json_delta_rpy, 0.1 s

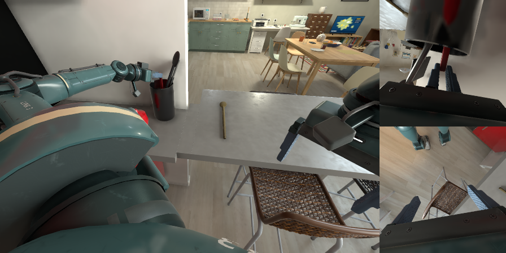R 348 54 1174, 0 0 -100, 0 100 0, 110. L 394 740 1131, 90 26 -35, -28 96 0, 15. Camera 80 68 1412, 46 61 -64, 80 -60 0

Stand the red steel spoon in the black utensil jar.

{"left": {"position": {"x": 0.4, "y": 0.0, "z": -6.0}, "grip": 0.00}}
